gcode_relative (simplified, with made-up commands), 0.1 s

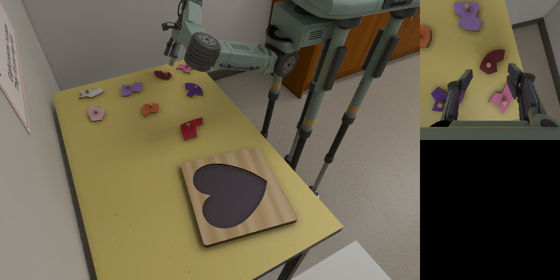R 579 -310 98, 42 -6 -91, -14 -99 0, 70. Base. Camera 847 837 794, -26 -64 -73, -93 36 2

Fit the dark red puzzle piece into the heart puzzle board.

G91 G1 X5.4 Y0.1 Z-6.1 A0.0 B0.0 C0.0 S49.4
